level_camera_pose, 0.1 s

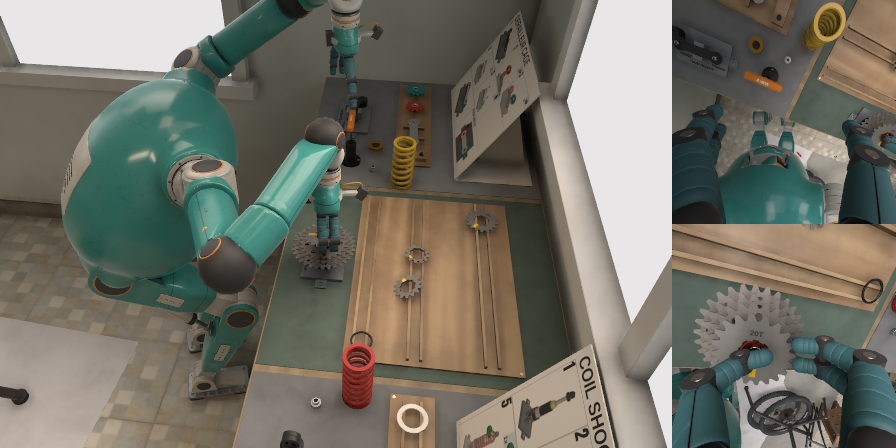R -22 866 830, 0 98 -21, 13 -21 -97, 18, tips 0 -20 130, 12 15 131, -12 15 131. L 19 708 1177, 0 100 0, 22 0 -98, 126, tips 0 75 145, 12 -74 147, -12 -74 147. Base. Camera 958, 0 70 72, 100 0 0
R494716457500598479513479403018t500500500i500500500m500500500 L505677544500600500522500402126t500500500i500500500m500500500 B500500500

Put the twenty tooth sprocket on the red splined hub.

R495717457500598481516481403003t500505497i500497499m500497498
